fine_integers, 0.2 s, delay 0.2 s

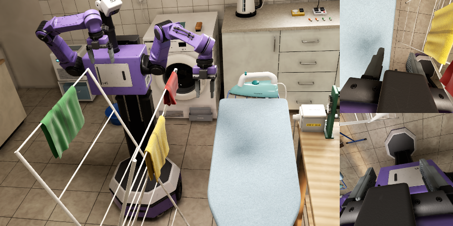R 283 30 1280, 0 0 -100, 0 -100 0, 94. L 509 560 1218, 27 -2 -96, -5 -100 0, 50. Camera 1804 747 2028, -80 -22 -56, -18 98 -12
28343,3035,127969,-31401,15,-31,9400,50876,55992,121776,31008,-843,4311,5002

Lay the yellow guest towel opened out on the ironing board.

28358,3048,127934,-31403,13,-27,9400,52387,54742,115677,27159,1148,4118,5002
